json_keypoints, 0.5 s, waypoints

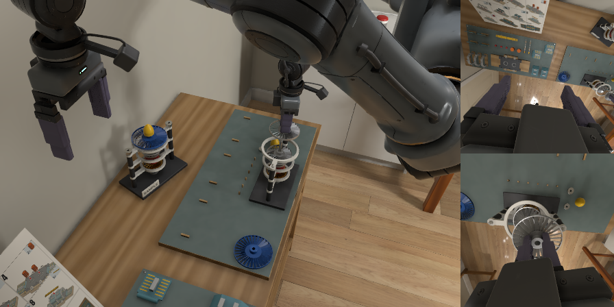R 325 -215 247, 0 0 -100, 28 -96 0, 21. L 541 374 625, 0 0 -100, 0 -100 0, 94. Base. Camera 180 779 1042, 22 -70 -68, -95 -32 3
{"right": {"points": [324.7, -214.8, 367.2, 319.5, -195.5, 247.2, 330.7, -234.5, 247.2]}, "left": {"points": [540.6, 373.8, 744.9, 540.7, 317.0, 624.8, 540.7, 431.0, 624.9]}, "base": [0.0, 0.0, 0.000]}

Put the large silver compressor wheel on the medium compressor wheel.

{"right": {"points": [326.4, -193.0, 357.8, 324.3, -182.9, 237.8, 329.9, -202.1, 237.8]}, "left": {"points": [540.4, 374.0, 744.8, 540.6, 316.9, 624.8, 540.6, 430.9, 624.8]}}
